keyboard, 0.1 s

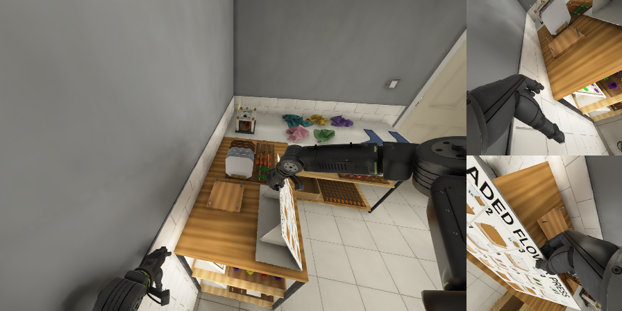R 194 512 423, 50 82 27, -87 47 17, 0, tips 14 34 105, 23 43 105, 6 44 106, -8 33 49, -18 33 44. L -225 611 156, 0 100 0, 6 0 -100, 81, tips 13 10 103, 18 -89 104, 3 -90 105, -11 -90 102, -24 -88 86. Base. Head -4 39. Camera 1593, 0 63 77, 100 0 0

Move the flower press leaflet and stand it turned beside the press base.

-
